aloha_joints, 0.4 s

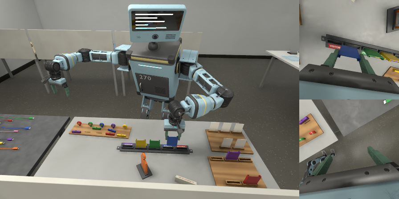R joints 112 86 -88 88 90 -92 1, 407 -603 197, 0 0 -100, 1 -100 0, 110. L joints 93 50 -78 105 79 -91 70, 483 262 118, 0 0 -100, 29 -96 0, 61. Torso joints 453. Base. Camera 1147 351 816, -79 -28 -55, -34 94 1
[1.630, 0.877, -1.357, 1.824, 1.377, -1.596, 1.222, 0.56, 1.952, 1.509, -1.540, 1.541, 1.568, -1.613, 0.021, 1.00, 0.453, 0.000, 0.000, 0.000]

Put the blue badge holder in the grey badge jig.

[1.623, 0.830, -1.389, 1.803, 1.357, -1.567, 1.252, 0.52, 1.950, 1.508, -1.542, 1.541, 1.568, -1.611, 0.021, 1.00, 0.453, 0.000, 0.000, 0.000]
